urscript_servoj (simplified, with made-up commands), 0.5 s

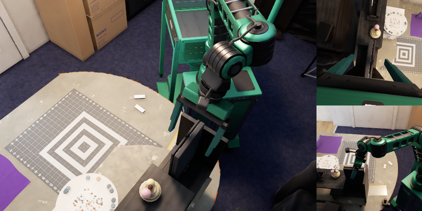R joints -120 -16 -121 77 68 62 152, 771 -343 353, 22 -23 -95, -71 -70 1, 120. Camera 1113 -506 1044, -56 10 -82, 14 99 2
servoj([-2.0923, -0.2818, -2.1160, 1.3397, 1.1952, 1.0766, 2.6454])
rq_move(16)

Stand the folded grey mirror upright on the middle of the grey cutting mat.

servoj([-1.9758, -0.3206, -1.9787, 1.4279, 1.1131, 0.9939, 2.7589])
rq_move(159)
